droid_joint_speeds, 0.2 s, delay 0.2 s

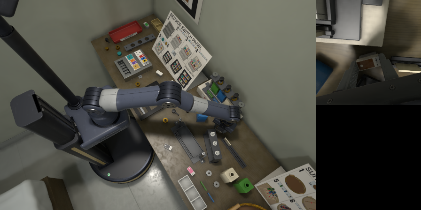R joints 36 76 35 0 68 -57, 585 -382 35, 0 0 -100, 36 -93 0, 44. Torso joints 540. Base. Camera 128 -507 1122, 19 37 -91, 86 -51 -3

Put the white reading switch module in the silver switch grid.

[0.00, -0.20, 0.02, 0.00, 0.19, 0.00, 0.69, 0.000, 0.000, 0.000, 0.00]
